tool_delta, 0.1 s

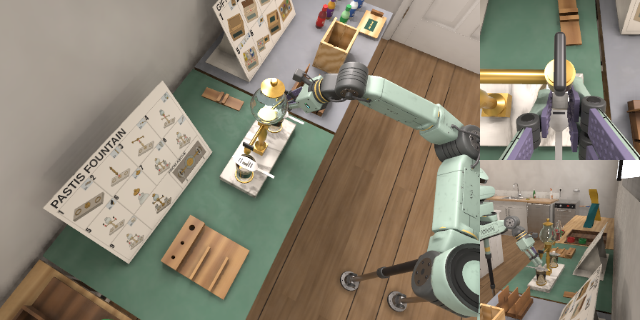R 170 804 579, -51 81 29, 48 0 88, 15. Base. Camera 961, 4 90 44, 100 -4 0

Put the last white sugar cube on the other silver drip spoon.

R500499510501501500485 B500500500
